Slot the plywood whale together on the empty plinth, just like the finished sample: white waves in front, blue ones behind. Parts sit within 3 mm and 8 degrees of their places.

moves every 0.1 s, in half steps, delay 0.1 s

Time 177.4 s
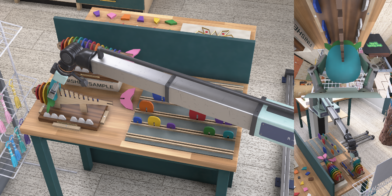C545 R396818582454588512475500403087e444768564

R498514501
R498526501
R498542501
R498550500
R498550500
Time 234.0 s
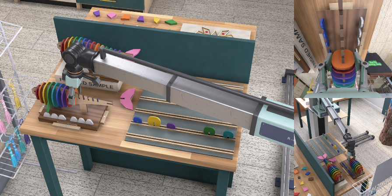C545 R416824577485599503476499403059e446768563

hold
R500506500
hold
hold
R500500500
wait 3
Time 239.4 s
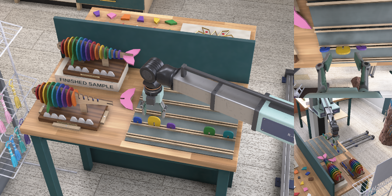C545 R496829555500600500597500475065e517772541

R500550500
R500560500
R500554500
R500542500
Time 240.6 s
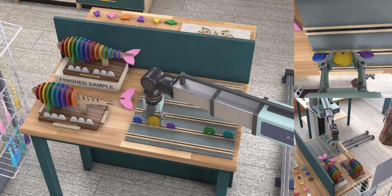C545 R496841555500600500597500475051e517782541

R500500500500500500490
R500500500500500500490
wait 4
R500484500
R498468500
R491446502500510500500
R484434504500520500500
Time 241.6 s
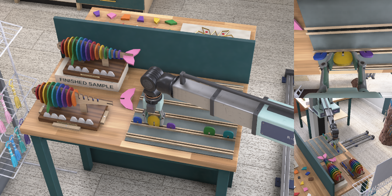C545 R496839555500600500597500475051e517780541

R469430509500532500500
R458432512500540500500
R447438515500544500500
R440444516498546500500
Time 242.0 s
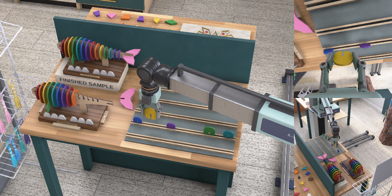C545 R493829556500600500593500464051e513771542

R435452519498548500500
R431456520500548500500
R427462521500548500500
R427466521500546500500
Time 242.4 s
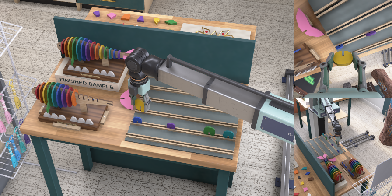C545 R482819559500600500578500438051e503763546

R425468520500546500500
R425472520500546500500
R423474520500546502500
R423476520500546502500
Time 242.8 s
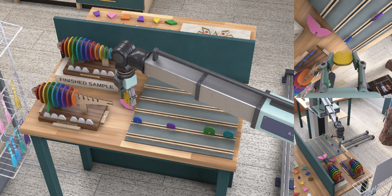C545 R470814562500600500559500419051e491758550

R420476521500546502500
R420478521500548500500
R420480523500548500500
R422480522500546500500
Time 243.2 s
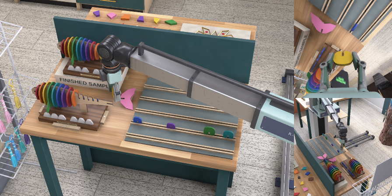C545 R457810566499600500536500407051e479755553

R422480522502546500500
R422480522502546500500
R420482521500546500500
R420482521500546502500
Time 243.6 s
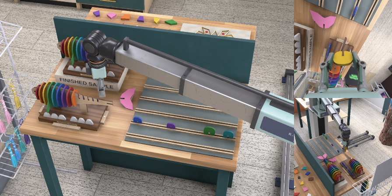C545 R444807569499600500509500400051e466752557

R420484521500544502500
R420488521500538502500
R422498522500530500500
R427512521500520500500
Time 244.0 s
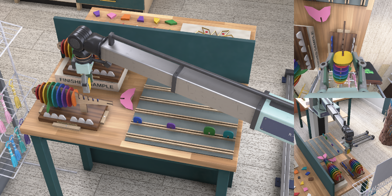C545 R431804573499600500484500401051e453749561

R447524515500512500500
R469530509
R489526503
R498518501
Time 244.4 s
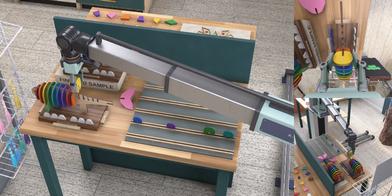C545 R421807576499600500475500403051e443752564

hold
R500504500
hold
hold
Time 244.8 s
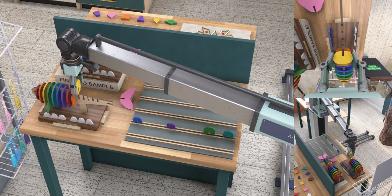C545 R420809576499600500475500403051e443754564

R500506500
R502514500498500500500
R502526500
R502536500
R500542500
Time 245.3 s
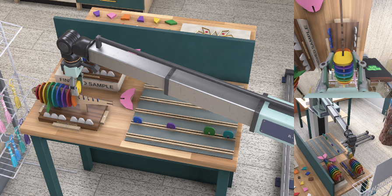C545 R421811576499600500475499403051e443755564

R498544500
R498540500
R498532500
R504522499
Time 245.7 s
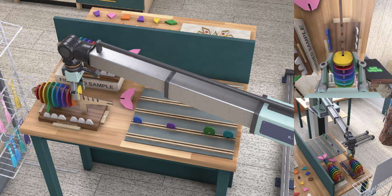C545 R421817576499600499475499403051e443761564

R506514500
R502512500
R495514503
R493514502
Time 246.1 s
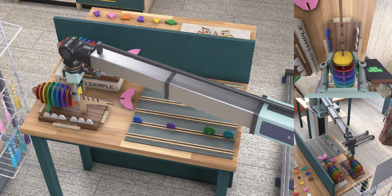C545 R421819576499600500475499403051e444763564

hold
hold
hold
R496518501
R498526500
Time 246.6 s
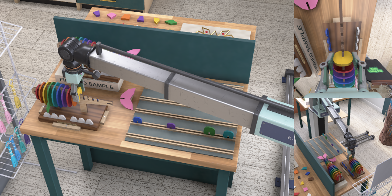C545 R420819576499600499475499403051e443763565

R498534500
R498534500
R498528500
R498522500
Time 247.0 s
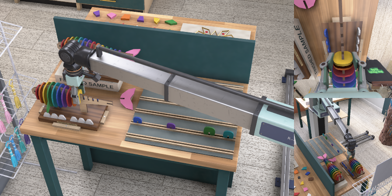C545 R420823576499600499475499403051e443767564

hold
hold
hold
hold
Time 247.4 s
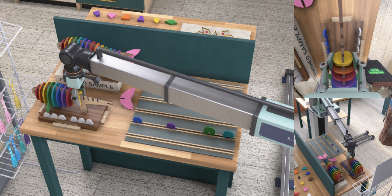C545 R420825576499600499475499403051e443769564

R500502500
hold
hold
hold
R500500500
hold
hold
hold
R500500500500500500513
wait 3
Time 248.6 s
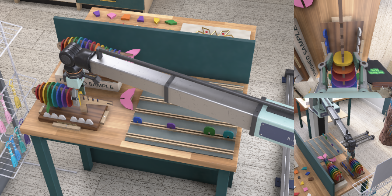C545 R420825576499600499475499403063e443768564

hold
hold
R498488500
R500470500500498500500
R504442499500488500500
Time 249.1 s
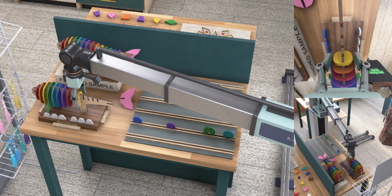C545 R420825576499600499475499403064e443768564

R520422495500478500494
R553420487500468500500
R588434477500460500500
R617456470500456500500
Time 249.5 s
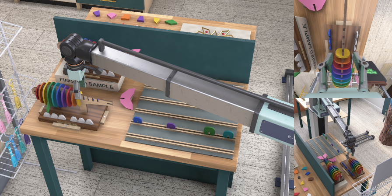C545 R423814575499600499484499401058e446759564

R631478465500454500500
R635498464500454500500
R635508464500454500500
R635514464500454500500
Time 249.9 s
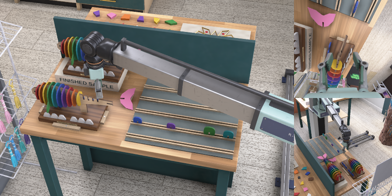C545 R446809569499600499513499401058e465754558

R635516464500454500500
R637518465500452498500
R637518465500452498500
R637518465500454498500
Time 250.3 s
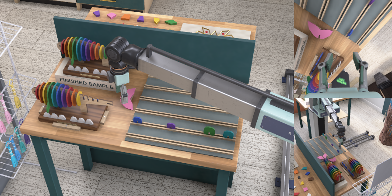C545 R468812563499600499539500408058e487756551

R635518464500454500500
R635518464500454500500
R635518464500454500500
R635518464500454498500
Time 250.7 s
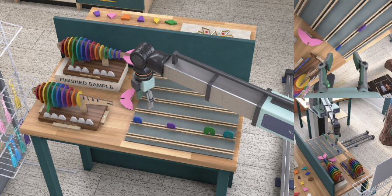C545 R491815557499600499562500421058e509759545

R635518462500454498500
R637518465500454498500
R637518465500454500500
R635518464500454500500
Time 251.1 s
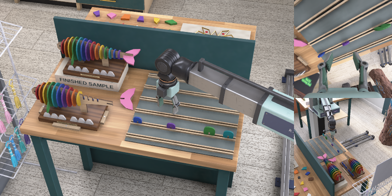C545 R510817552500600500578500438058e531762538

R635518464500454500500
R635520464500456500500
R633522466500462498500
R615532469500470498500
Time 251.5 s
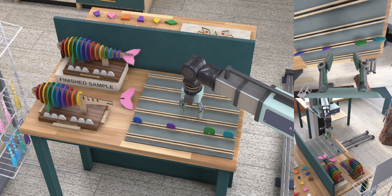C545 R535821545499600499593500463058e552765531

R593542474500478498500
R560546484
R531542491
R511530497
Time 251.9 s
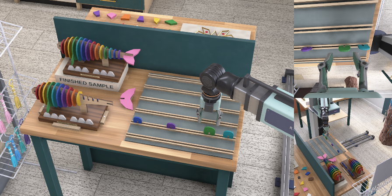C545 R549826541500600500597500474058e568770525

R502520499
hold
hold
hold
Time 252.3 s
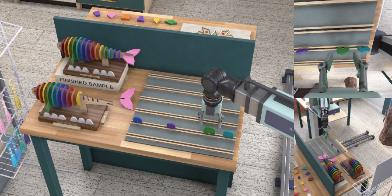C545 R551831541500600500597500475058e569773525

hold
R500516500
R500532500
R500546500
R500550500
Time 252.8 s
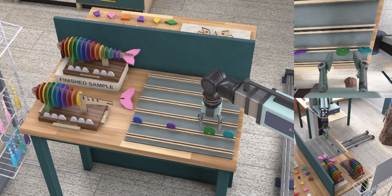C545 R551834541500600500597500475058e569775525

R500546500
R500536500
R500522500
hold
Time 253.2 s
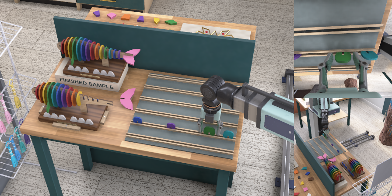C545 R551841541500600500597500475058e569781525

hold
R500500500500500500460
R500500500500500500460
R500500500500500500460
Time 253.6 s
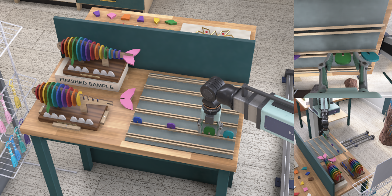C545 R551842541500600500597500475057e569782525

R500500500500500500460
R500500500500500500490
R500500500500500500490
R500500500500500500490
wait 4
R500484500
R496468501
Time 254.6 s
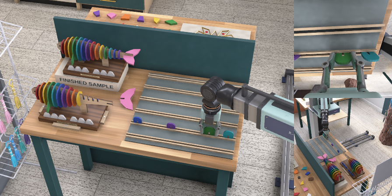C545 R551842541500600500597500475044e569782525

R476448506500510500500
R449440514500520500500
R418444522500532500500
R396452527500540500500
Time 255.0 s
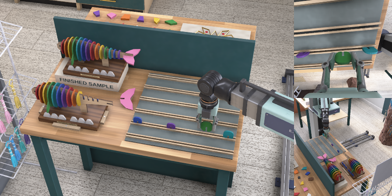C545 R546833542500600500595500468044e567776525

R383462530500544500500
R378468533500546500500
R376470533500546500500
R376472533500548502500
